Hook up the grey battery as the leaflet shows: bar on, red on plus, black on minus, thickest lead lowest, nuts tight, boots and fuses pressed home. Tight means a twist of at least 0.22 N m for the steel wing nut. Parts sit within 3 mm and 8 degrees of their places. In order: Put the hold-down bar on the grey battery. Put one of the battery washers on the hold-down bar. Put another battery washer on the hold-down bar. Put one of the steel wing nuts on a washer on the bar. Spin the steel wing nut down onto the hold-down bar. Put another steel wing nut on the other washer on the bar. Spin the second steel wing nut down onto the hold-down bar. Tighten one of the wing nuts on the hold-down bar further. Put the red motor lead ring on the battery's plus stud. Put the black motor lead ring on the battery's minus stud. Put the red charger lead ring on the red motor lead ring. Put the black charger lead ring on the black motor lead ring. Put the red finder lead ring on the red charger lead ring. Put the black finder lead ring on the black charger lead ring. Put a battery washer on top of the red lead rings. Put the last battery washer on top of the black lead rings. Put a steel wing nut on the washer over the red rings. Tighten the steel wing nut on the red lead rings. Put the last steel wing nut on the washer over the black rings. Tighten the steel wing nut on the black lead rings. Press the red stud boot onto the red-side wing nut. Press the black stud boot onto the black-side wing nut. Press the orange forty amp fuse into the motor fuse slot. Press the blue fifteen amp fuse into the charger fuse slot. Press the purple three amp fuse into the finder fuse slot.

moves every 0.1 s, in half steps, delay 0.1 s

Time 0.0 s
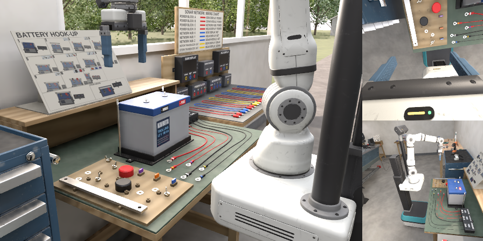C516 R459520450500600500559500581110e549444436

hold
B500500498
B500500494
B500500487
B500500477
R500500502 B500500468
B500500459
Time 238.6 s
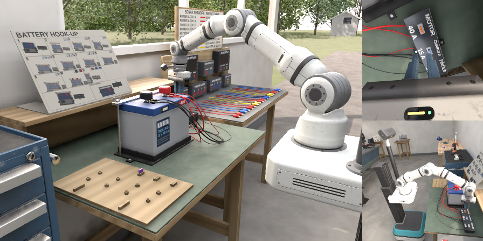C516 R494573611499600500443499582016e550487540

R482392421498560500500
R479404411498564500500
R475420397498564500500
R471434387500564500500
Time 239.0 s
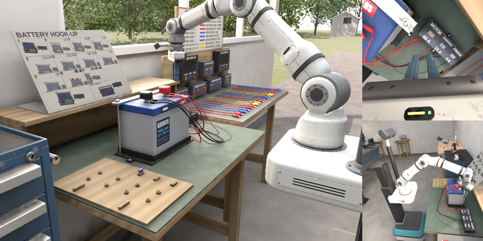C516 R489551594499600500485499599016e553472526

R470454379498564498500
R468474373498564500500
R468490371498560500500
R468496369498558500500
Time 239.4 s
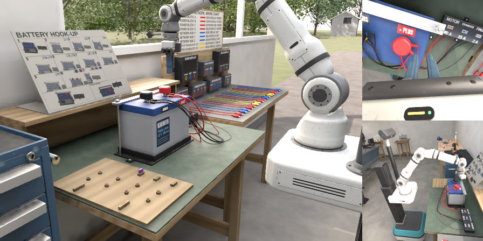C516 R483543567499600501532499595016e555462510

R468500369498558500500
R468502369498558500500
R468506369498558500500
R468514371498560500500
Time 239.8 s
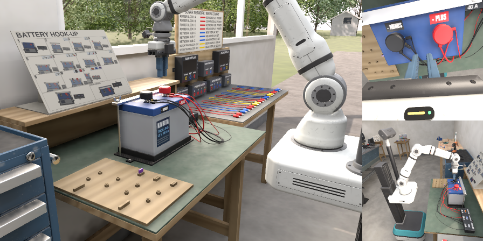C516 R476543539499600501569500572016e556457497

R470532375498564500500
R472550381498566500500
R473570391498566500500
R475586403500566502500
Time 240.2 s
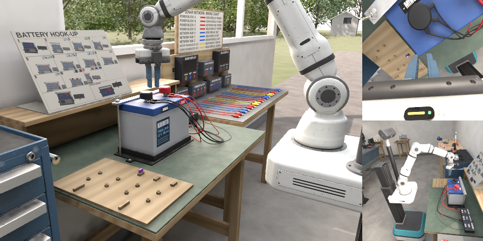C516 R469551512500600500595500533016e551458489

R478602417500564502500
R482610429498560500500
R484616437498558500500
R486618442500558502500
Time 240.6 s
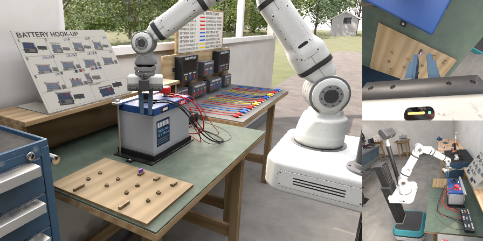C516 R465573495500600500599500487016e540466483

R488610446500554502500
R489600452498548500500
R491586468498532500500
R495570482500518502500
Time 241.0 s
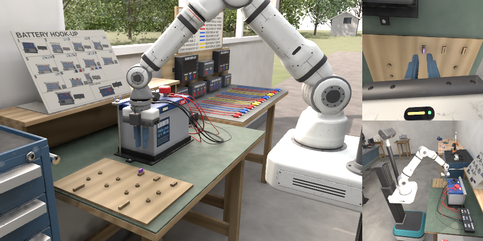C516 R462597484501600500587500451016e529476480

R498548492
R500530496
R500514500
hold
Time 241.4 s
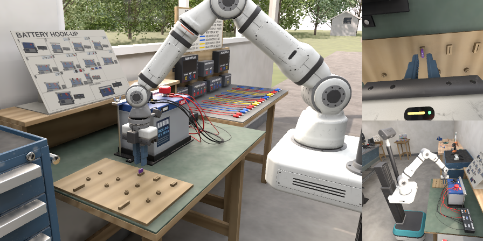C516 R461606482500600500585500447016e525480479

hold
hold
R502514500
R502526500500502500500
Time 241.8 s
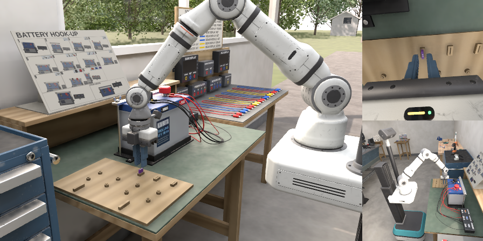C516 R461607482499600500585501447016e525481479

R500528500
R500518500
hold
R500502500
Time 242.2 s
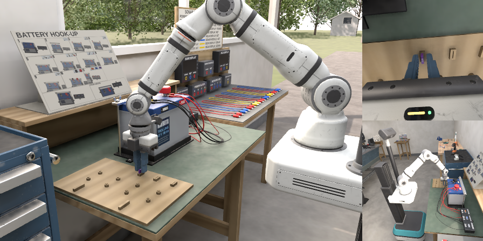C516 R462612482500600500584500446016e523483479

hold
hold
R502500500500500500484
hold
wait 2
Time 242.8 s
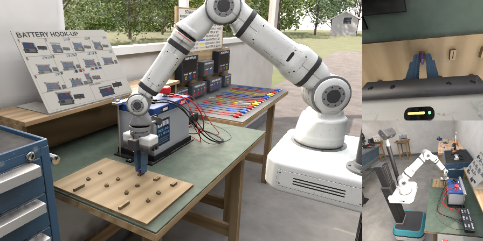C516 R462612482499600500584501446005e523483479

hold
hold
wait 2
R500478500
R502452504
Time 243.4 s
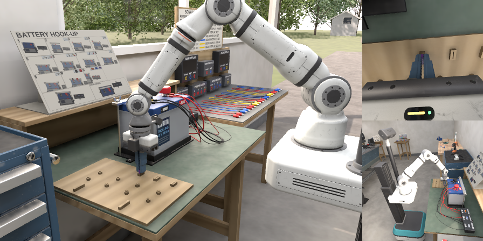C516 R462611482500600500584501446004e523483479

R505418518
R511394534
R515380548
R516378555
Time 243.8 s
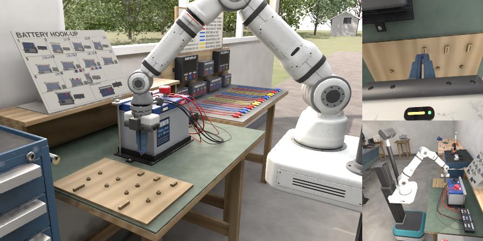C516 R464589489499600500584501446004e534470482

R516380559
R516380559
R516380561
R518386567
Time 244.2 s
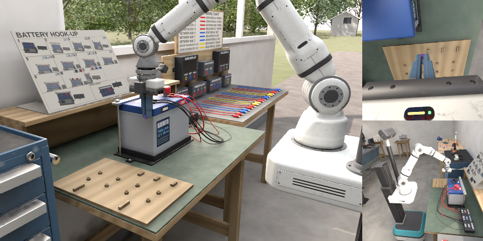C516 R467563502499600500584501446004e548460486

R522396579
R527408591
R531424605
R533442615
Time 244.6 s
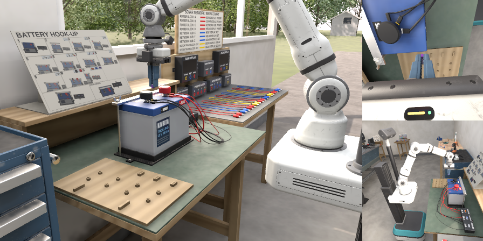C516 R473543521499600500584501446004e557456492

R534464623
R536482627
R536496629
R536504629502498500500
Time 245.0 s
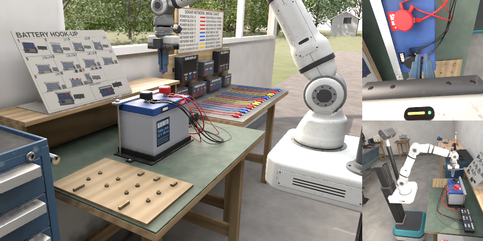C516 R481538548499600500584500446004e559457502

R536516629
R536526627
R534540625
R534550621
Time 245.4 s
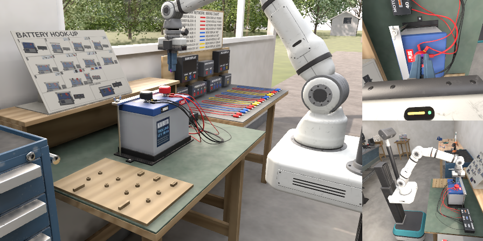C516 R489543576499600500585500447004e557464516

R533562615
R531570609
R529580605
R529586601
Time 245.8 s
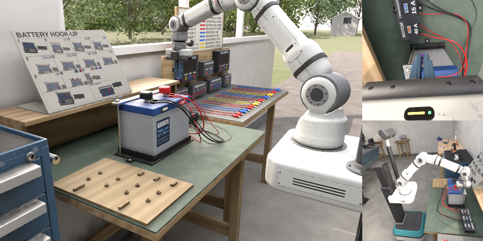C516 R496557600500600500585500447004e554476532

R527588599
R527586599
R527588599
R527588599
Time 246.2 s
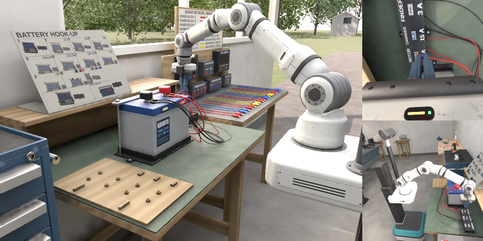C516 R502576621500600500585500447004e553494548

R523584591
R520578577
R514572552
R507564530
